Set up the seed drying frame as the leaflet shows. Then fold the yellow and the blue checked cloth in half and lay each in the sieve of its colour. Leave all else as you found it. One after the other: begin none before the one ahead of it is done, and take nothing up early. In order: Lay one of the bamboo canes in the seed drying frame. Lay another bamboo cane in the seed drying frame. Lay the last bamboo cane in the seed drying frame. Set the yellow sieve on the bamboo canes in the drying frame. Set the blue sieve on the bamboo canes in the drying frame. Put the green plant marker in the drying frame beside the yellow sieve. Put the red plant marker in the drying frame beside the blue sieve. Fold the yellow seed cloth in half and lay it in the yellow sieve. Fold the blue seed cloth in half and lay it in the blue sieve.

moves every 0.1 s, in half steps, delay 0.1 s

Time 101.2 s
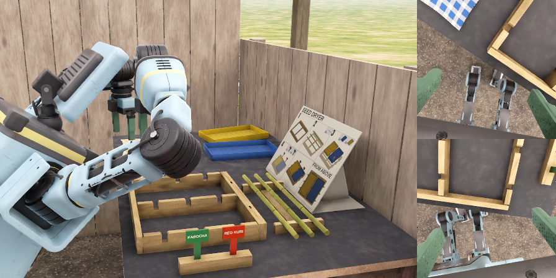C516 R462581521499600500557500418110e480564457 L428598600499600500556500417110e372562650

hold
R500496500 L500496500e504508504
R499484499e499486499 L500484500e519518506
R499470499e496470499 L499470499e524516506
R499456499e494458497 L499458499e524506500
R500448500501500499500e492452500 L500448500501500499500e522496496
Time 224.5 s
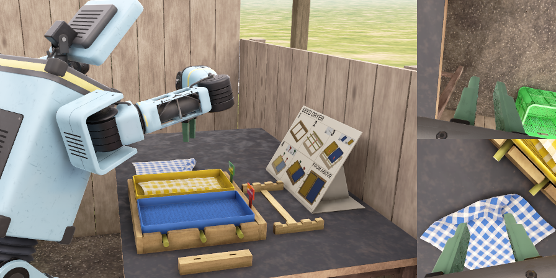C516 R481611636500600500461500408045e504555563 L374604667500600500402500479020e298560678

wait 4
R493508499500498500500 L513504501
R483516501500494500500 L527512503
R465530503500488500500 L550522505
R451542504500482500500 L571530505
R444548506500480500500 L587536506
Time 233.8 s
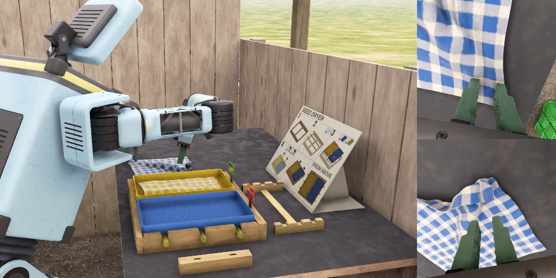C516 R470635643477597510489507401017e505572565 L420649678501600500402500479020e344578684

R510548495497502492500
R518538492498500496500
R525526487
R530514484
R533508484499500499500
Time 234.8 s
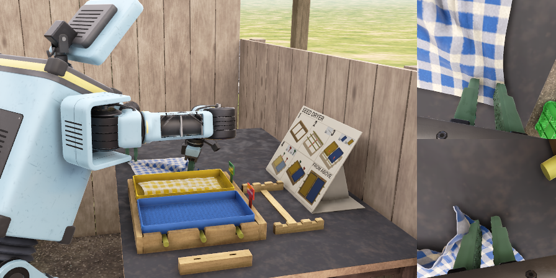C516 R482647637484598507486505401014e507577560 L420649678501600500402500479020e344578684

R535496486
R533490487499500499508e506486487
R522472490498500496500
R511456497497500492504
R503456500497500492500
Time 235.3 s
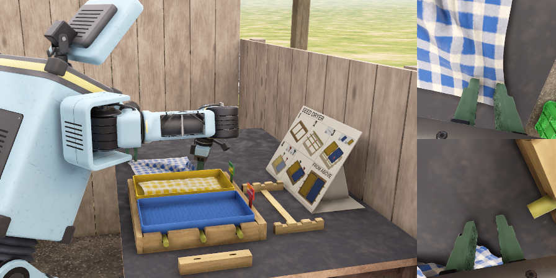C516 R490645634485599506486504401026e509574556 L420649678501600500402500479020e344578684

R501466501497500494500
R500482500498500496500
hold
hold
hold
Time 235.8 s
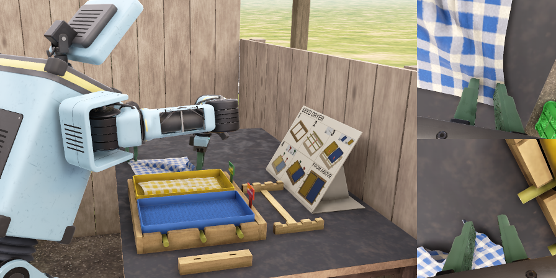C516 R490637633491599504487503401030e509570557 L420649678501600500402500479020e344578684

hold
R501486501 L494494503
R499472501500498500500 L497478503500500500503
R493456499500488500500 L509450508500500500500
R487452494500476500503 L522428514500500500510
R483460492501468499500 L539418525
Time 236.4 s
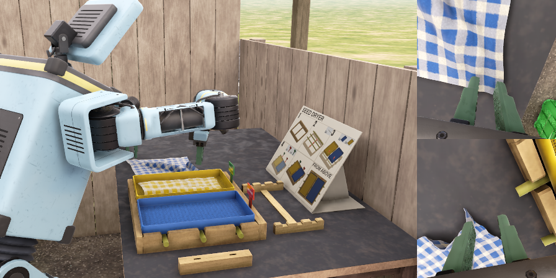C516 R489630633490599504493503400030e509568556 L421642679500600500402500479020e344576684

R478480491500464497500 L553420534500498500517
R478488494500464497500 L559424540e559460486
R478488494501464499500 L560424541500500500509
R478488491501464499500 L556428537500500500500
R478490491500464497500 L550438532500498500500
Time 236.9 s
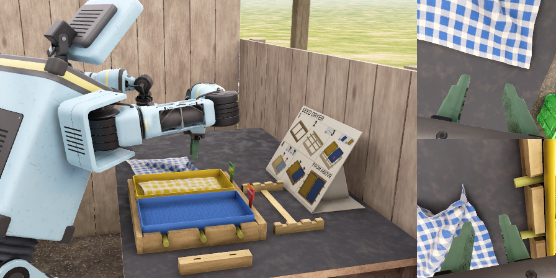C516 R484625631491600502525504403033e509565556 L435621689500600499402500479043e356566681

R480488493500462497503 L537454525
R477488493500462500500e497486503 L523472516
R478488491500464500500e497488503 L509488508
R477488493501464499500
R480488493501464499500
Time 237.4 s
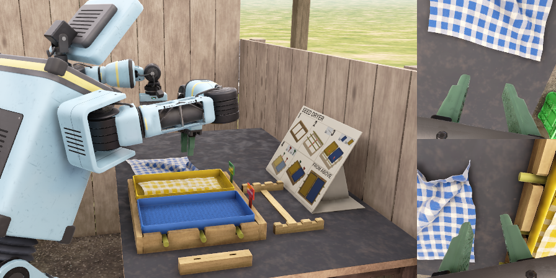C516 R478622629493600500557504418036e508562557 L442612694500600499402500478043e367561677

R478490491500464497500
R478488491500464497500
R478488494501462499503
R478488494501462499500
R478488491501464499500
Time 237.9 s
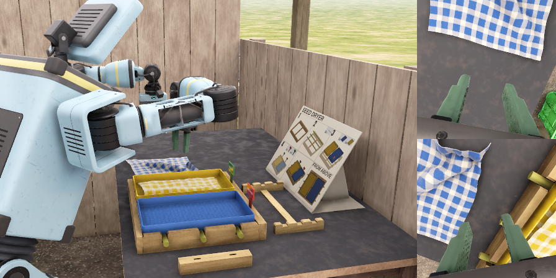C516 R472619627495600500582504442039e508561558 L442612694500600500402500478043e366561677

R478488491501464499500
R480488493500464497500
R478488494500464497500
R478488494501462499503e497486506
R478490491501462499500
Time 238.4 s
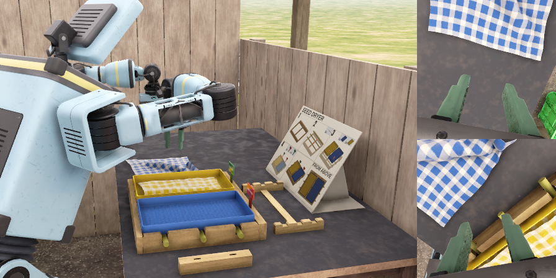C516 R467615625497600499596502473040e507560559 L442612694500600500402500478043e366561677

R478488491501464499500
R480488493500464497500
R478488494500464497500
R478490494501466499500
R481490494501470499503
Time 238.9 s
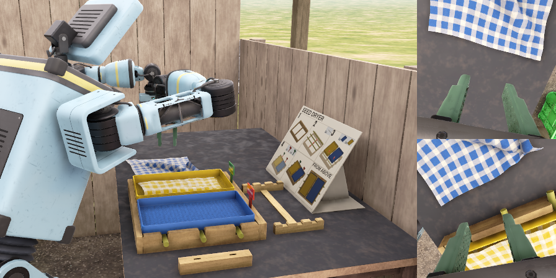C516 R461612623499600500600501507042e506558560 L442612694500600500402500478043e366561677

R488492495500478500500 L501500499
R491494498500486500500
hold
R500500500500498500500
hold
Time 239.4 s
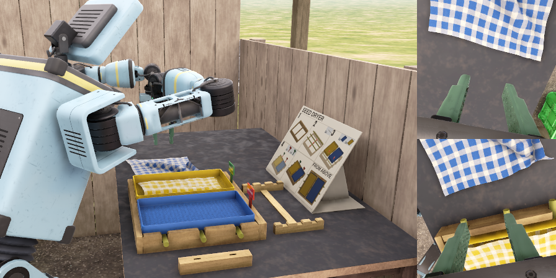C516 R458611622500600500598500522045e506557561 L442612693500600500402500478043e367561677

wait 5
R501500499
hold
hold
hold
R500512506 L501514496
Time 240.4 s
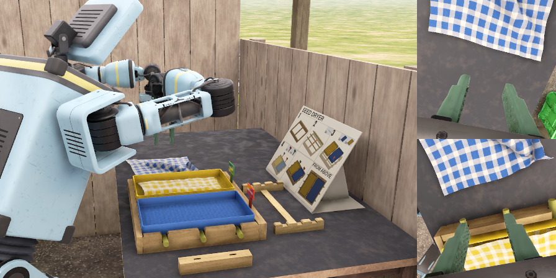C516 R459611622500600500598500522045e506558561 L442612693500600500402500478043e367561677

R505530513 L502530491
R508558524499498499500 L506558484
R512578532 L509578475500498500500
R512592538500498500500e491540525 L510592471
R513594539500498500500 L510594471500498500500
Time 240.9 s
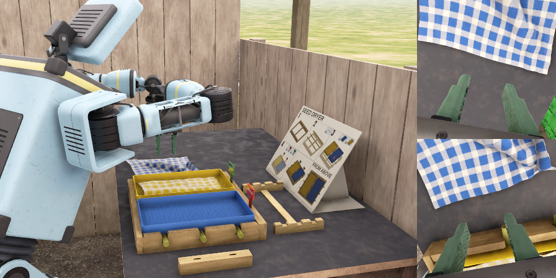C516 R461624627500600499597500523045e505564564 L443626689500600500403500477043e367567677

R512588532501496499500 L509588475
R508578524 L507578480
R505560515 L505560488
R502542507 L501544496
R499530501 L500530500
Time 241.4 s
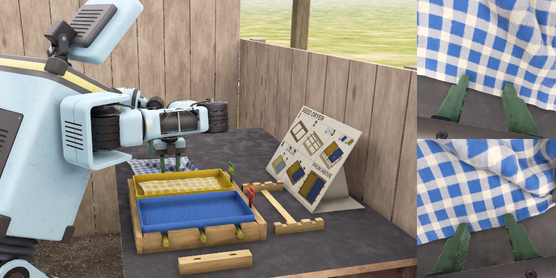C516 R463645634500600500597500524045e502575570 L445646684500600500403500476043e369578676

R499524499 L500524500
R500514500 L500512500
R500506500500500500497
hold
R503506500
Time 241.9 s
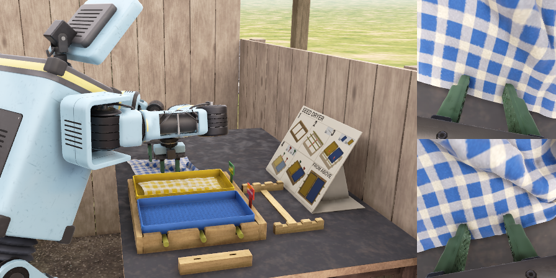C516 R463648634500600500597500524042e502577570 L445649684500600500403500477043e370580676

hold
hold
R503506503499500499492 L500508500500500500492
R503506503499500499490 L501508499500498500490
R504506504501500499490 L501508499500500500490
R504506504501500499490 L503508497500500500490
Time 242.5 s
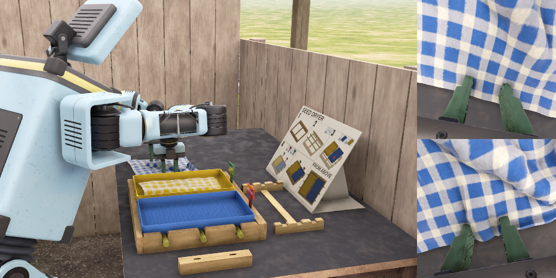C516 R462648634500600499597500525033e501577571 L445649684500600500403500476034e370580676

R504506504501502499490 L503508497500500500490
R504506504501502499490 L503508497499500501490
R503506503501500499492 L501508496497500500490
R502506504499500499493 L501508496499500499492
L501508496500500500493
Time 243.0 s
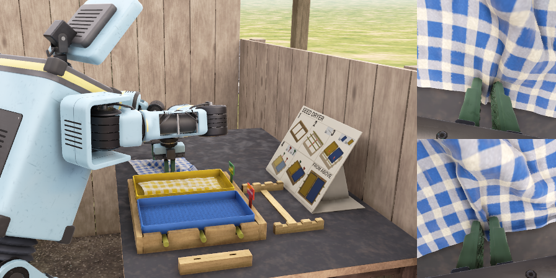C516 R462648635500600500597500524009e501577571 L446649683500600500403500476014e370580675

R504506504
hold
hold
R506498503501498499500 L500502500497498500500
R506488503501494499500 L500492500497496500500
R503470500501494499495 L499472501500494500495
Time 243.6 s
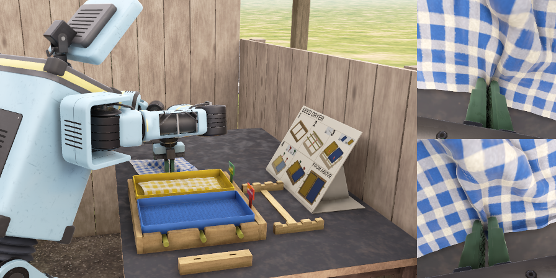C516 R462648635500600499597500525006e501577571 L446649683500600501403500476004e370580676

R500450497501494501500 L499450501500494500500
R501432496500494500500 L497432503500494500500
R501422496500494500500 L497422503500494500500
R501416496500494500500 L499414504500494500500
R501414496500494500500e501450493 L499414504499494501500
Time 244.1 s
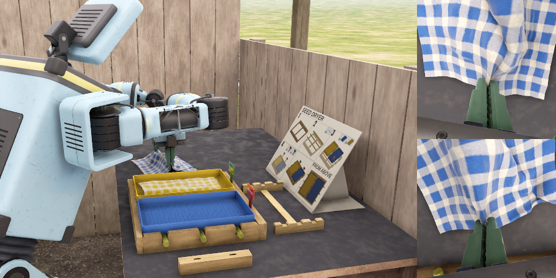C516 R463634634501600500595499531002e502570569 L445636684500600500405500470003e368573677

R494414495500498500500 L495414506e496452499
R484416494499504501500 L489416503500502500500e489450501
R466422490499510501500 L480422504500510500500
R449430491500514500500 L472430504500514500500
R432444489500516500500 L463446502500518500500
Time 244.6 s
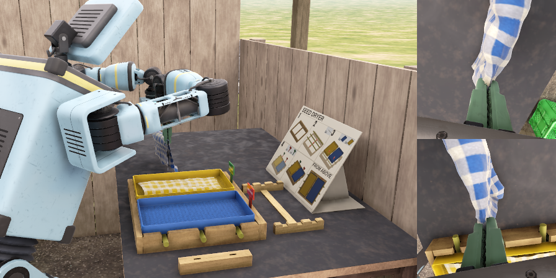C516 R459611632500600500595500530002e502558568 L443613685500600500404500470003e366561677

R420456490500520500500 L459456501500520500500
R413468489500522500500 L457468499500522500500
R410476489500524500500e462470536 L456476498500524500500
R408480492500524503500e454468539 L453482495499524501500
R406482493500524503500 L454482494499524501500
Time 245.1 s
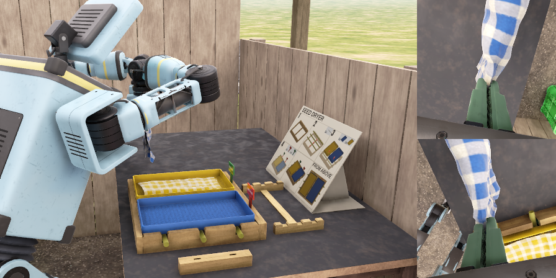C516 R441601630501600500599499514002e493549577 L433602685500600500401500487003e355556680

R405484492500524503500 L454484494500524500500
R406484493501524501500 L454484494500524500500
R409486493500524500500 L454486491500524500500
R412486496500522500500 L457484491500522500500
R426486498501520501500e445476525 L464486492500518500500
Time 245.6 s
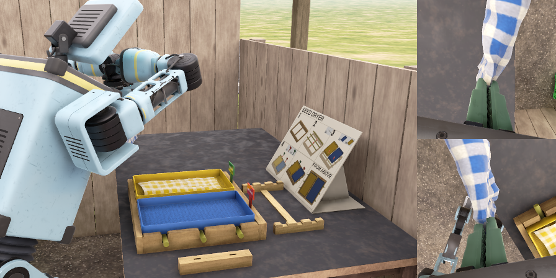C516 R414596627501600500599499489002e479542587 L420598683500600500401500511003e343555683

R443490497500516503500e458480516 L473490494499514501500
R463494499499510501500 L483494495499510501500
R477496501500506500500 L490496496500508500500
R489498501
hold
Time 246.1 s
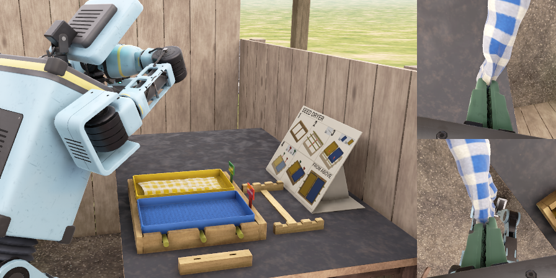C516 R400594627501600500597499477002e468538592 L413595682500600500403500524003e337554683

L500500500
hold
hold
hold
B500500497
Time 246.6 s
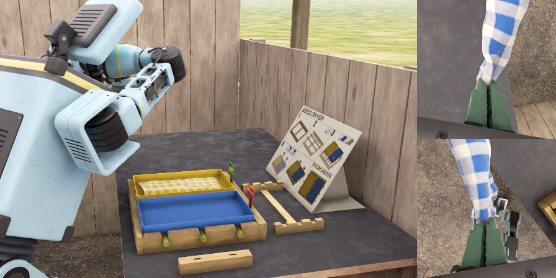C516 R399594627501600500597499477002e468538592 L413595682500600500403500524003e337554683

B500500491
B500499482
B500499473
B500499464
B500499456
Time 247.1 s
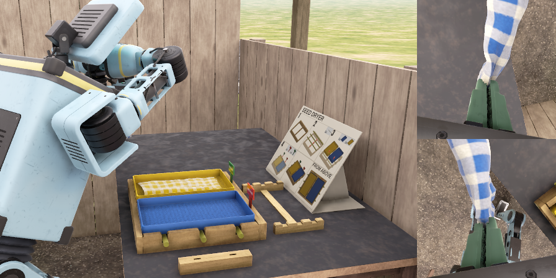C516 R403594626501600500596499472002e470538587 L419595680500600500404500529003e343554685

B500499449
B499499442
B499499435
B500499430
B500499426
